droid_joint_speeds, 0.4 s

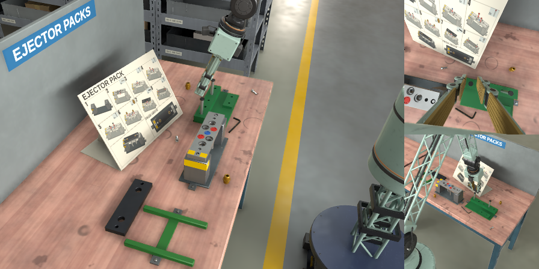R joints 85 40 113 1 7 -1, 101 -819 151, 3 -34 -94, -100 -9 0, 34. Torso joints 234. Camera 1184 -546 821, -76 -18 -63, -28 96 6

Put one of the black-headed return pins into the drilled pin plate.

[0.00, 0.02, 0.00, 0.00, -0.01, 0.00, 0.80, 0.000]
